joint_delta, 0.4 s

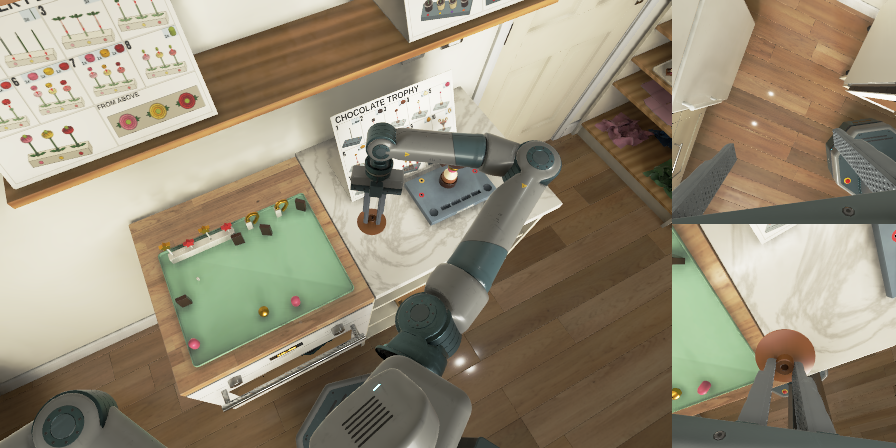R joints 61 101 -56 124 -68 91 -89, 327 -493 1048, -11 24 -96, -91 -41 0, 22. L joints 100 -7 90 91 80 91 95, 559 554 1072, 0 0 -100, 0 -100 0, 128. Torso joints 733. Base. Camera 119 8 2063, 25 -38 -89, -85 -52 -2

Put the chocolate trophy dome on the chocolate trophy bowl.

R543616490401552540505494 L499500501499501499501500 T501 B500500500
